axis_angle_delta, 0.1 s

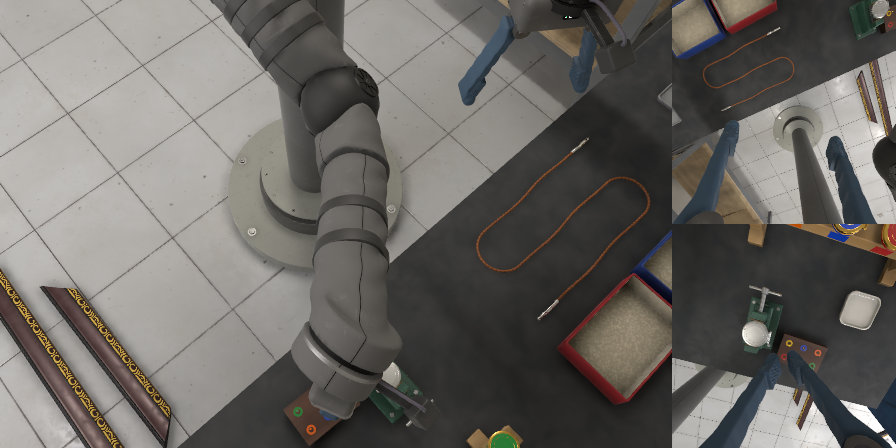R 632 -371 98, 1 2 -100, 51 -86 -1, 10. L 492 -6 290, 0 0 -100, -47 -88 0, 124. Camera 715 -454 880, -32 24 -92, 59 81 1

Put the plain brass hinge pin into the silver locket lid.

right position: -0.8 -2.2 -1.2; rotation: -0.07 0.05 -1.00 11.6; gripper: 1.0
